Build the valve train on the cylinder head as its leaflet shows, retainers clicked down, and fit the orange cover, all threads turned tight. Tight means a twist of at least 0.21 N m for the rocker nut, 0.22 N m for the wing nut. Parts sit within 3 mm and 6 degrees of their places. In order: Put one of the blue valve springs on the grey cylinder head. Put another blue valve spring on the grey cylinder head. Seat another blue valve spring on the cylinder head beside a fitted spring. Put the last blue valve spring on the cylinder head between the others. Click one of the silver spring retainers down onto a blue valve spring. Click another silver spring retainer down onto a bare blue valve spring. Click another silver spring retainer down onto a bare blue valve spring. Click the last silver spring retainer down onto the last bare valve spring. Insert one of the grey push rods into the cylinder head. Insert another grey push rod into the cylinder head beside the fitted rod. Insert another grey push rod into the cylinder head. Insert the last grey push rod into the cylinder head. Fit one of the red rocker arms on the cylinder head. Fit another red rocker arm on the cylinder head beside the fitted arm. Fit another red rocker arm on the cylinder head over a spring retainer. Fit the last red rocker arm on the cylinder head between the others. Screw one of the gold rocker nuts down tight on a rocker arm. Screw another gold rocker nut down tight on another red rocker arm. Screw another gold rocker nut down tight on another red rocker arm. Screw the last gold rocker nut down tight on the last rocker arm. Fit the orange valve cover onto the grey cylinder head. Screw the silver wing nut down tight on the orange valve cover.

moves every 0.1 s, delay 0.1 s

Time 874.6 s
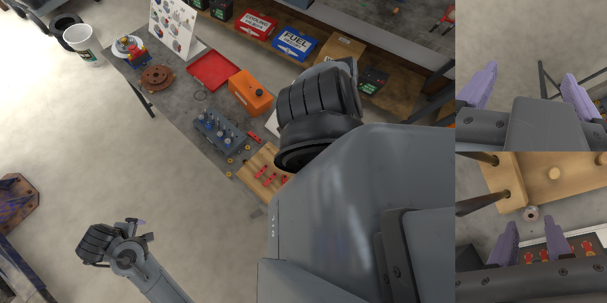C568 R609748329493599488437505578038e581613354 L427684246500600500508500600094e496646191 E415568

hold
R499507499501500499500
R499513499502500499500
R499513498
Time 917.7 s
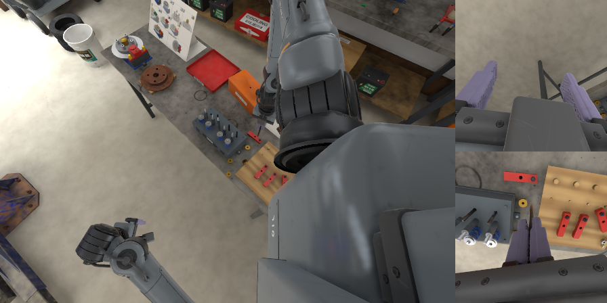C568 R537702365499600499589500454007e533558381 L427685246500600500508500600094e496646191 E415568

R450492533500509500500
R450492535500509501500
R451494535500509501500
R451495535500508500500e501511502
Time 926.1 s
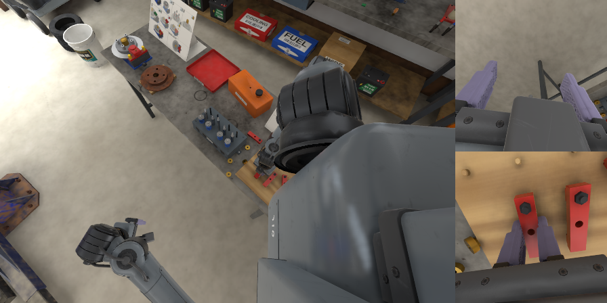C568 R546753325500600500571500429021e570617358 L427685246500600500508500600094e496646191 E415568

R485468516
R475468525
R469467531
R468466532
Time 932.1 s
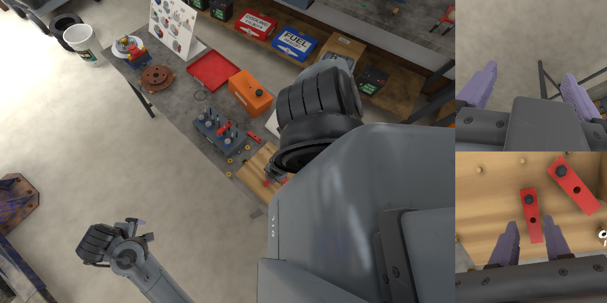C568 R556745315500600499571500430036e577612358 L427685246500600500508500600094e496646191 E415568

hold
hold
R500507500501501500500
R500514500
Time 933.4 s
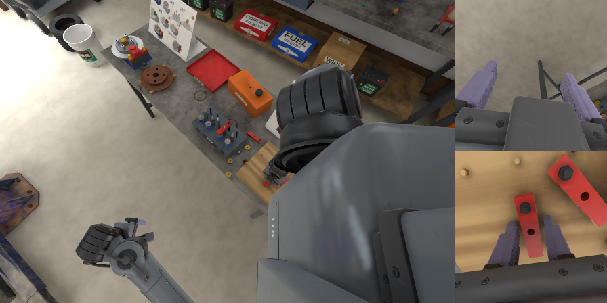C568 R557753314500600500571500429036e577619352 L427685246500600500508500600094e496646191 E415568

hold
R500500500
hold
hold
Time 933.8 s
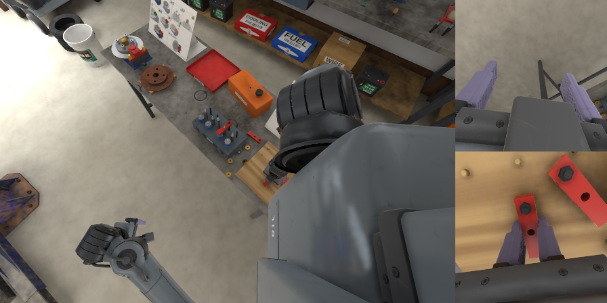C568 R557753315500600500571500429022e577618352 L427685246500600500508500600094e496646191 E415568

hold
R499497500
R497485503
R493473508
R482466520
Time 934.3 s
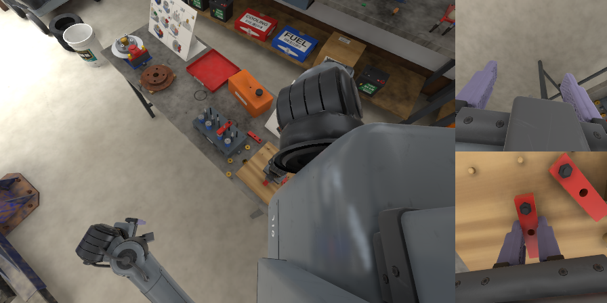C568 R555748315500600500571500429021e577616354 L427685246500600500508500600094e496646191 E415568

R469465532
R463466538
R462467539
R462468539
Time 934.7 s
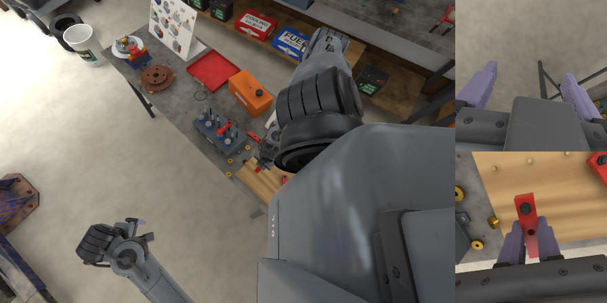C568 R542733330500600500571500429021e569603368 L427685246500600500508500600094e496646191 E415568

R461470540
R460471540
R461472540
R461474540
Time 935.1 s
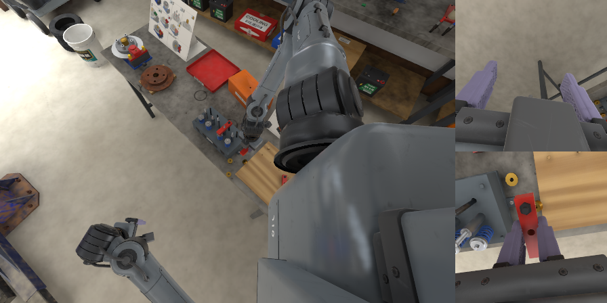C568 R524719347500600500571500429021e553586378 L427685246500600500508500600094e496646191 E415568

R463478538
R470489531
R480499521
R490504510
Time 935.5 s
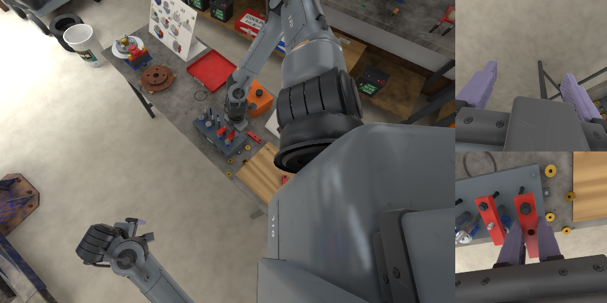C568 R510712362500600500571500429021e542576381 L427685246500600500508500600094e496646191 E415568

R496504503
R500503500
hold
hold
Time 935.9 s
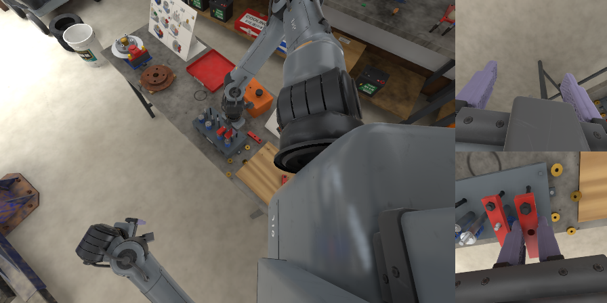C568 R508713364500600500571500429021e544579381 L427685246500600500508500600094e496646191 E415568

R500504499
R500508499
R500509499
R500509500
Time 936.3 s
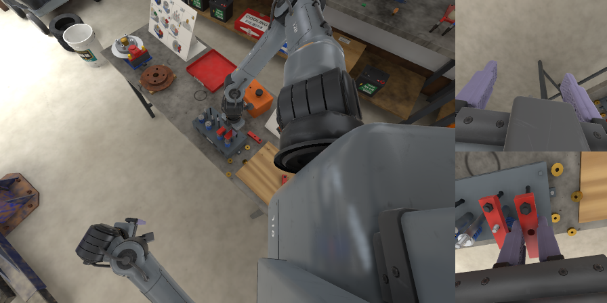C568 R508716364500600500571500429021e546582380 L427685246500600500508500600094e496646191 E415568

R500512500
R500514500
R500512499
R500509500
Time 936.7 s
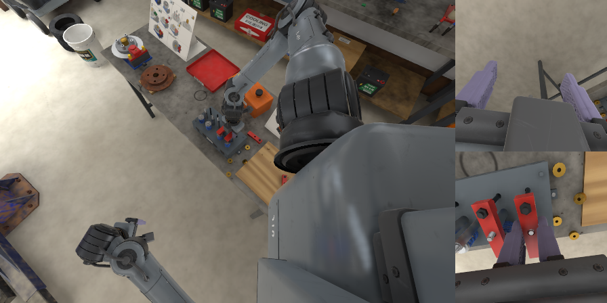C568 R508721364500600500571500429021e550590378 L427685246500600500508500600094e496646191 E415568

R500506501
R500503500
R500501500
hold
hold
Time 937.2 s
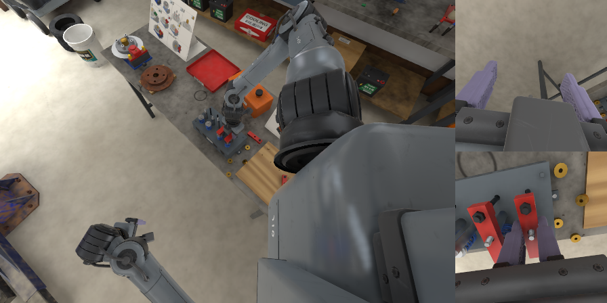C568 R508723364500600500571500429021e551593377 L427685246500600500508500600094e496646191 E415568

R500500500
hold
hold
hold
R500500500500500500515
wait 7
R502495501500502500500
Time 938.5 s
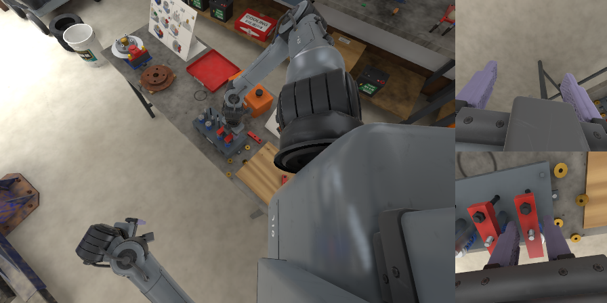C568 R508723364500600500571500429036e551593377 L427685246500600500508500600094e496646191 E415568

R506483503500505500500
R513476506500514500500
R524480509500531500500
R533492510500543500500
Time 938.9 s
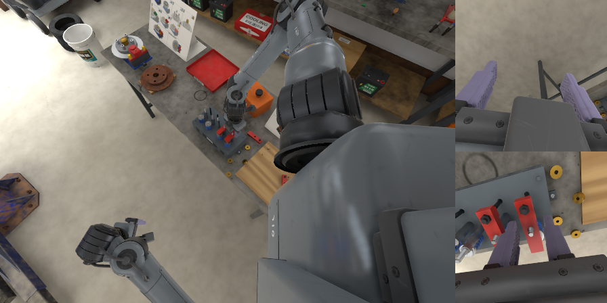C568 R511717365500600501562500422036e547582380 L427685246500600500508500600094e496646191 E415568

R533509511500548500500
R531525511499550501500
R531540511500551501500
R531547512500547500500
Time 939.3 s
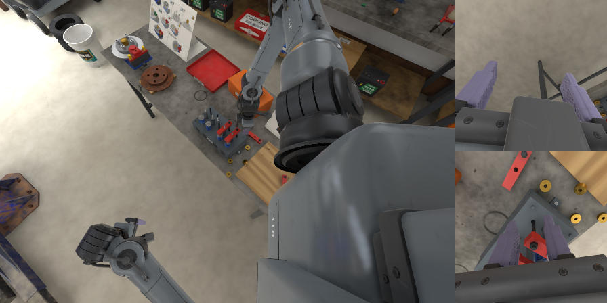C568 R525720370500600500496500400036e545578381 L427685246500600500508500600094e496646191 E415568

R529549510500539500500
R524545509500529500500
R516536505500518500500
R508525502500508500500
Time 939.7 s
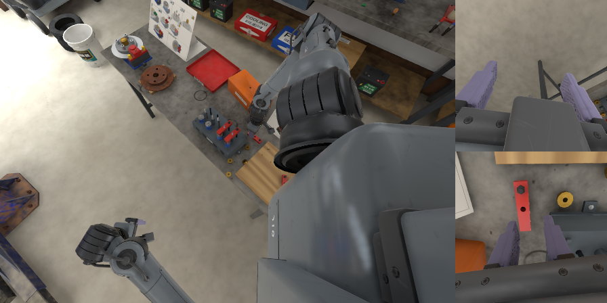C568 R538741375500600500439500421036e563600371 L427685246500600500508500600094e496646191 E415568

R503512501
hold
hold
hold
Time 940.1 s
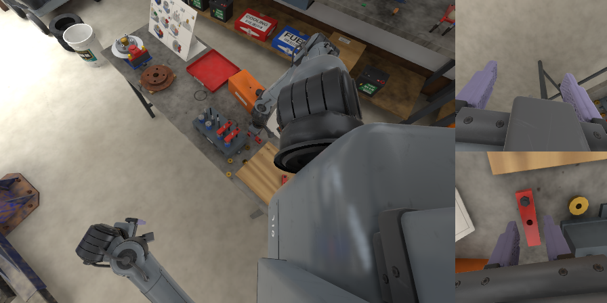C568 R540748375499600500434499425036e565607367 L427685246500600500508500600094e496646191 E415568

R500506501500501499500
R501513502
R500514501500501500500
R500512500
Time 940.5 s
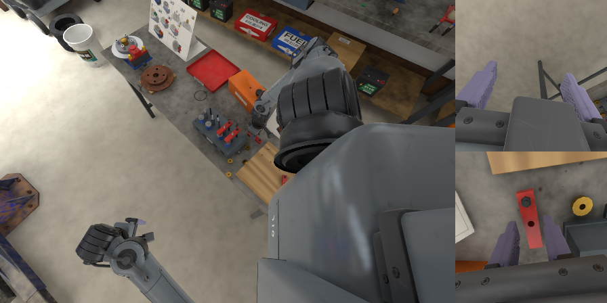C568 R540751376500600500433500426036e564610365 L427685246500600500508500600094e496646191 E415568

R500508500
R500505500
hold
hold
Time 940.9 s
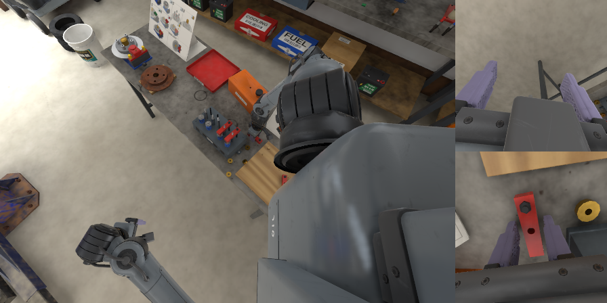C568 R540755376500600500433500426036e564614363 L427685246500600500508500600094e496646191 E415568

hold
R499500500501500500464
hold
hold
hold
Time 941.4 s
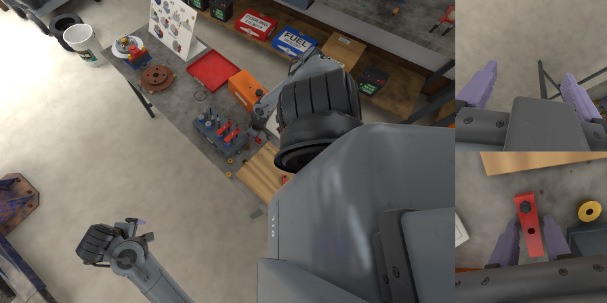C568 R540755376500600501433501426036e564615363 L427685246500600500508500600094e496646191 E415568

hold
hold
hold
hold
R499491501
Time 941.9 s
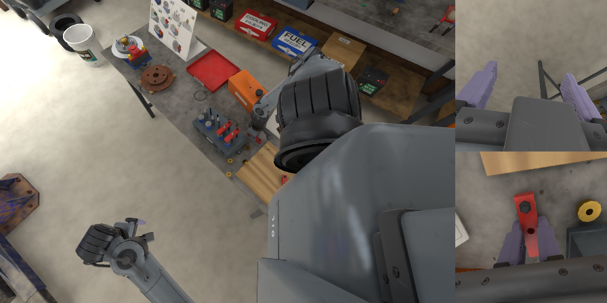C568 R540755376500600501433501426021e564615363 L427685246500600500508500600094e496646191 E415568

R497476503500499500500
R490464510500494500500
R479457517499489500500
R469458522499483500500
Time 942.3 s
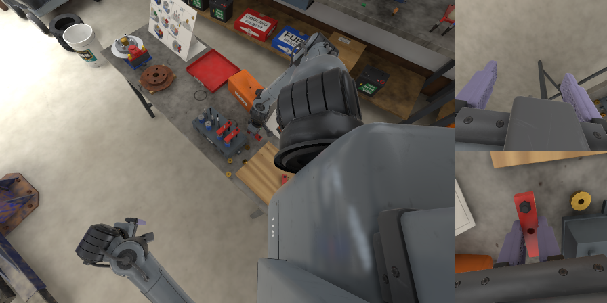C568 R538745378500600501436501423021e564605369 L427685246500600500508500600094e496646191 E415568

R461463525500475500500
R457467524500469500500
R454467523500466499500
R454467520500464499500
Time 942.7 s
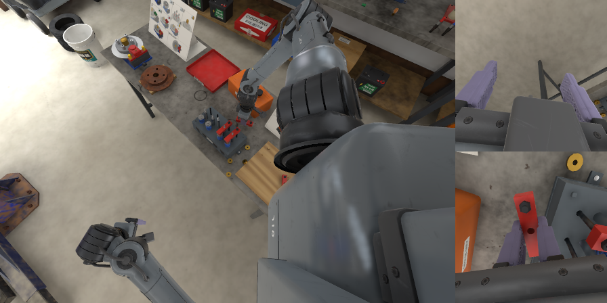C568 R522728388500600501468500405021e553590377 L427685246500600500508500600094e496646191 E415568

R453467517500462500500
R452471514500463500500
R451478511500465499500
R450486507500467499500
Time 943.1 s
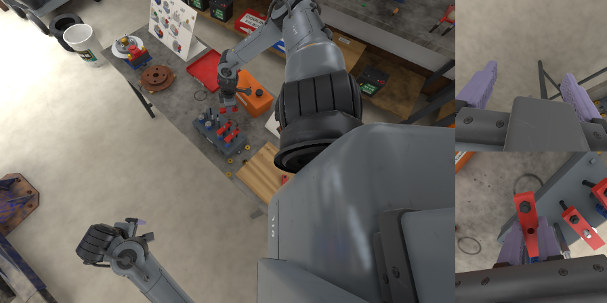C568 R501714396500600501524501403021e544586379 L427685246500600500508500600094e496646191 E415568

R447494504500469500500
R452500502500475500500
R463505500500484500500
R478507500500491500500
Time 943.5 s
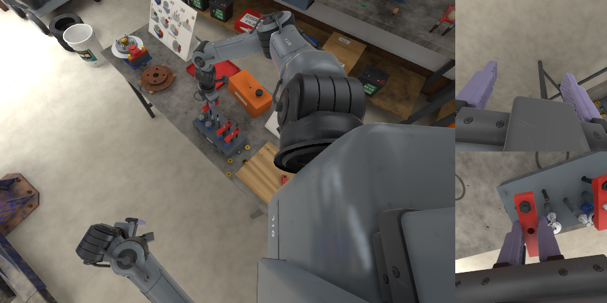C568 R479710398501600500565500424021e535600375 L427685246500600500508500600094e496646191 E415568

R491507500
R499504500
hold
hold
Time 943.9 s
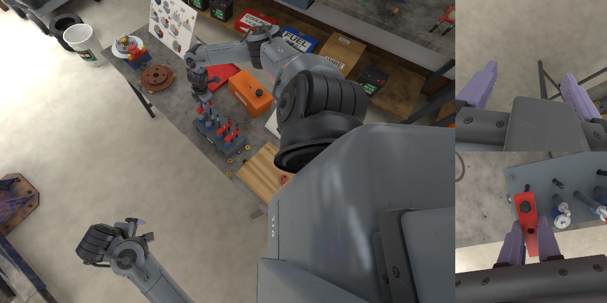C568 R473713398501600500570500429021e530605373 L427685246500600500508500600094e496646191 E415568

hold
R500503502501500502500
R500507502
R500508501500500501500
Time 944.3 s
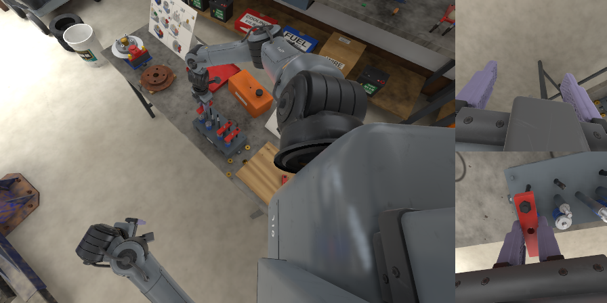C568 R473714399499600501570502429021e530605373 L427685246500600500508500600094e496646191 E415568

R499509500
R500512501
R500514500
R500512500
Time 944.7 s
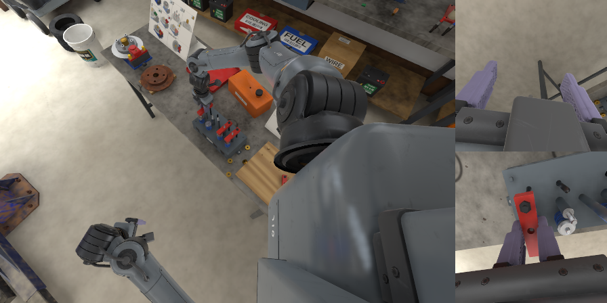C568 R473719399499600501570501429021e529608371 L427685246500600500508500600094e496646191 E415568

R500509500
R500506500
hold
R499501500
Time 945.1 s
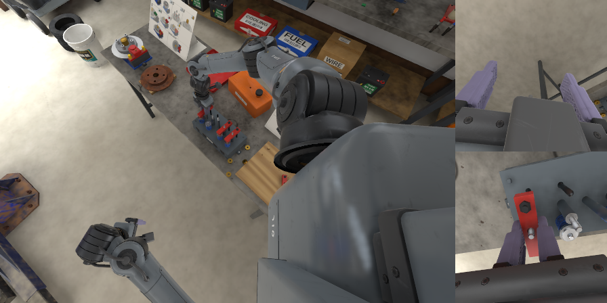C568 R473723399499600501570502429021e527610370 L427685246500600500508500600094e496646191 E415568

hold
R500500500
hold
R500500500500500500510
R500500500500500500508
hold
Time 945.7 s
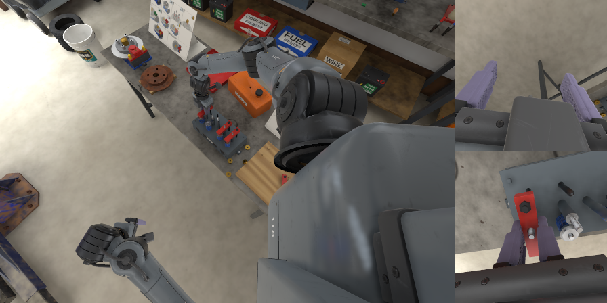C568 R473723399499600501570502429021e527611370 L427685246500600500508500600094e496646191 E415568

hold
hold
hold
R500498499
R503485497
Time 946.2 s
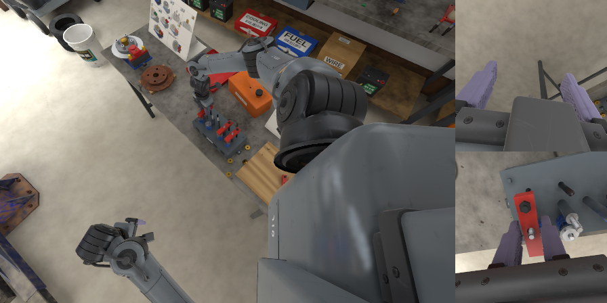C568 R473723399499600501570502429029e527611370 L427685246500600500508500600094e496646191 E415568

R509471493
R521465486500498500500
R532467474500496500500
R538478466500494500500
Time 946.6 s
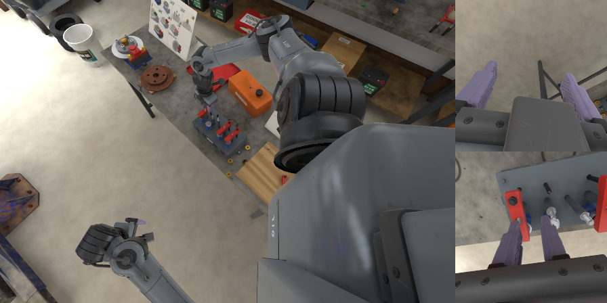C568 R479710394498600502572503431029e536600375 L427685246500600500508500600094e496646191 E415568

R541491462499493500500
R544501459498492500500
R546506458499491499500
R547510458499491499500
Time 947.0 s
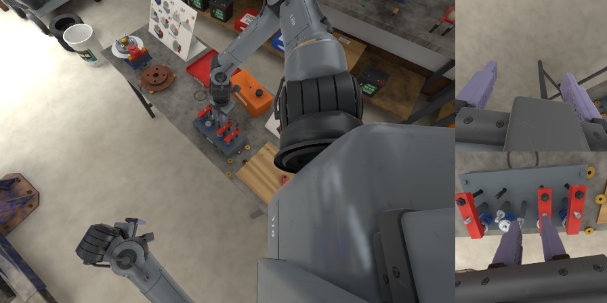C568 R498707377499600501580502439029e541577381 L427685246500600500508500600094e496646191 E415568

R546514460499491500500
R545518461500490500500
R544520460500489500500
R544522460499490500500
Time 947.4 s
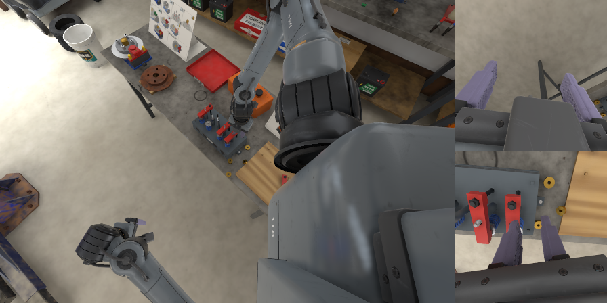C568 R518714358499600501588501452029e542575381 L427685246500600500508500600094e496646191 E415568

R544522462499490500500
R544523462500490500500
R543523461500490500500
R543523461500490500500
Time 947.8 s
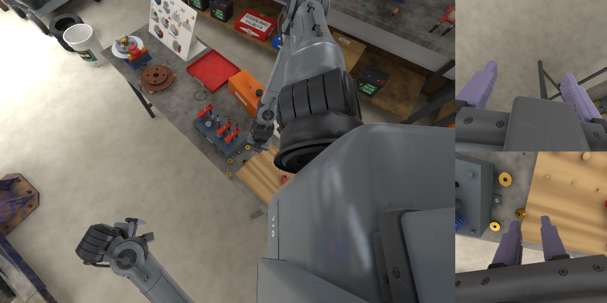C568 R538724341499600500594501466029e551586379 L427685246500600500508500600094e496646191 E415568

R543523462500491500500
R543523461500492500500e527532480
R543523462500492500500
R541522463500493500500
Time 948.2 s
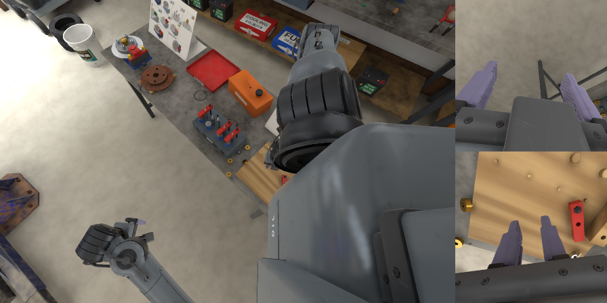C568 R557735324500600500598500480029e564600371 L427685246500600500508500600094e496646191 E415568

R540521465500495500500
R530520473500496500500
R519517483
R508510492
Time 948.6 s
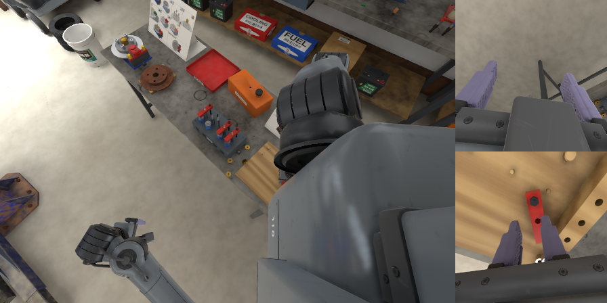C568 R573744310500600500599500487029e574612359 L427685246500600500508500600094e496646191 E415568

hold
hold
hold
R500507501
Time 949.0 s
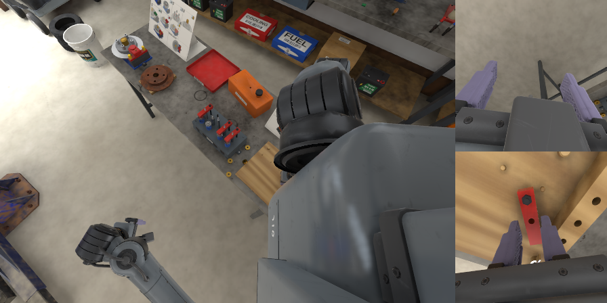C568 R574746309500600500599500487029e576615356 L427685246500600500508500600094e496646191 E415568

R500514501
R499515500
R500512500
R501508500
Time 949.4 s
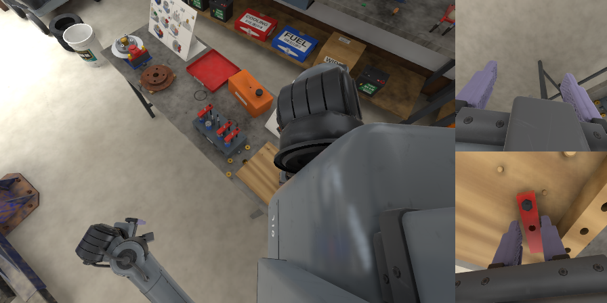C568 R574751309500600500599500487029e576618354 L427685246500600500508500600094e496646191 E415568

R500505500
hold
hold
hold
